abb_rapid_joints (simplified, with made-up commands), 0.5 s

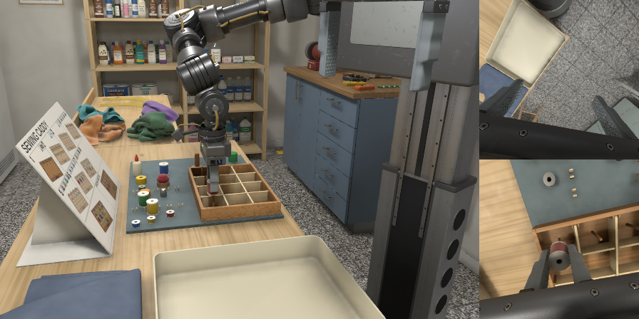R joints 70 44 -103 113 -71 -24 0, 399 -287 91, 0 0 -100, -40 -92 0, 29. L joints 127 27 -119 98 -75 30 156, 538 245 446, 0 0 -100, 0 100 0, 110. Torso joints 877. Base. Camera 928 524 505, -57 -75 -34, -80 60 1
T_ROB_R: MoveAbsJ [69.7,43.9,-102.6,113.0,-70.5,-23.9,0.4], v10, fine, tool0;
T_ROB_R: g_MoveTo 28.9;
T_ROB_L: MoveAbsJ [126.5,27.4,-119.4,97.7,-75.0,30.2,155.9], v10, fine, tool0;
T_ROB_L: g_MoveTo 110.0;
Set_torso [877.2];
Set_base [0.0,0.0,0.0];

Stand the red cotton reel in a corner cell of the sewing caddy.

T_ROB_R: MoveAbsJ [67.2,43.2,-102.9,109.8,-68.0,-25.2,-2.6], v40, fine, tool0;
T_ROB_R: g_MoveTo 0.0;
T_ROB_L: MoveAbsJ [126.5,27.4,-119.4,97.6,-75.0,30.3,155.8], v10, fine, tool0;
